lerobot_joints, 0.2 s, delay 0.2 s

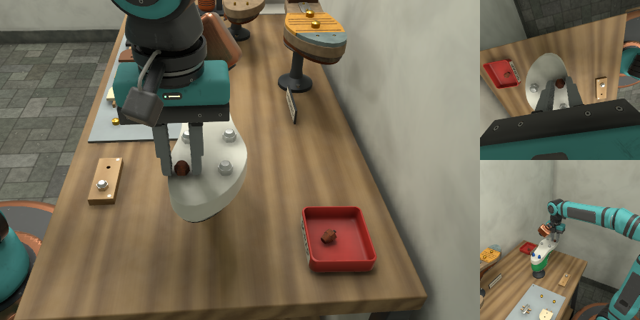R joints 20 -10 111 0 79 -110, 522 -167 946, 0 0 -100, -100 -1 0, 24. Camera 561 -528 1263, 6 75 -66, 100 -7 1
{"j1.pos": 19.9, "j2.pos": -9.9, "j3.pos": 111.1, "j4.pos": -0.1, "j5.pos": 78.8, "j6.pos": -110.5, "grip.pos": 22}

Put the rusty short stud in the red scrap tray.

{"j1.pos": 19.8, "j2.pos": -10.2, "j3.pos": 111.4, "j4.pos": -0.1, "j5.pos": 78.3, "j6.pos": -48.1, "grip.pos": 22}
